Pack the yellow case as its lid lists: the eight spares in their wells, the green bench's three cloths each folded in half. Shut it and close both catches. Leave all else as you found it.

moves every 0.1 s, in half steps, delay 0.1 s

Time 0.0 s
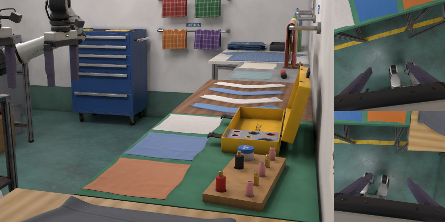C514 R377567564500600500461500408128e326533520 L409574637500600500461500408128e406535706

hold
B501500503
B503500512
B505500524
R501500502 L501500502 B508500536
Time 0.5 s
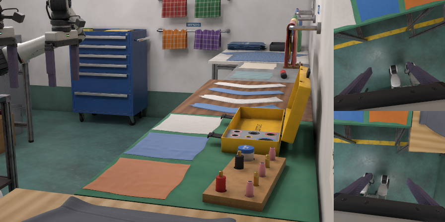C514 R381567566500600500464500407128e332533521 L410574640500600500465500406128e404535710

R501500502 B510501547
L501500502 B512501556
R501500502 B514501564
L500500503 B515501570
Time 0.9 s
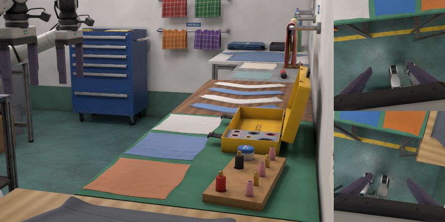C514 R398567579500600500480500402128e356533527 L414574658500600500481500402128e396535725

R501500502 B516501574
B517501576
B517501576
B516501574
